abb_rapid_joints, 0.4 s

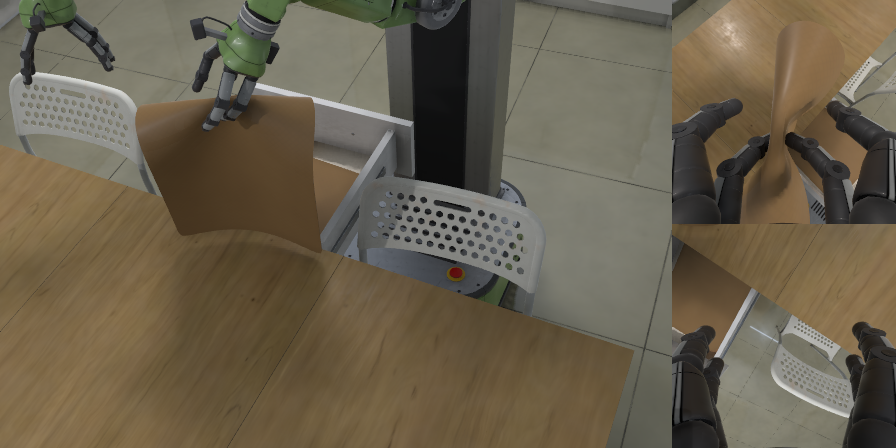R joints 36 22 64 26 134 141 147, 539 -493 1038, 12 9 -99, 57 -82 0, 126, tips 18 -74 147, 18 74 147, -18 74 147, -18 -74 147. L joints -25 15 56 57 54 -118 112, 607 -114 1108, 37 -44 -82, -75 -67 2, 80, tips 18 49 147, 18 -48 147, -18 -9 147, -18 8 146. Torso joints 750. Camera 1365 556 1904, -57 -36 -74, -44 89 -9
T_ROB_R: MoveAbsJ [36.5,22.3,64.0,26.3,133.8,141.2,147.2], vmax, fine, tool0;
T_ROB_R: g_MoveTo 126.1;
T_ROB_R: Set_thumb [18.4,-73.8,146.7];
T_ROB_R: Set_index [18.4,73.6,146.7];
T_ROB_R: Set_middle [-18.4,73.6,146.7];
T_ROB_R: Set_ring [-18.4,-73.6,146.7];
T_ROB_L: MoveAbsJ [-24.9,14.8,56.5,57.2,53.6,-117.9,112.1], vmax, fine, tool0;
T_ROB_L: g_MoveTo 80.2;
T_ROB_L: Set_thumb [18.4,48.5,147.0];
T_ROB_L: Set_index [18.4,-47.6,146.6];
T_ROB_L: Set_middle [-18.4,-9.3,146.7];
T_ROB_L: Set_ring [-18.4,8.2,145.8];
Set_torso [749.8];

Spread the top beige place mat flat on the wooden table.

T_ROB_R: MoveAbsJ [36.5,22.5,64.4,25.9,133.4,141.7,146.8], vmax, fine, tool0;
T_ROB_L: MoveAbsJ [-15.3,17.8,57.9,54.6,51.0,-118.3,115.7], vmax, fine, tool0;
T_ROB_L: g_MoveTo 80.3;
T_ROB_L: Set_thumb [18.4,48.9,147.0];
T_ROB_L: Set_index [18.4,-47.9,146.6];
T_ROB_L: Set_middle [-18.4,-4.1,144.7];
T_ROB_L: Set_ring [-18.4,4.3,144.3];
Set_torso [746.9];
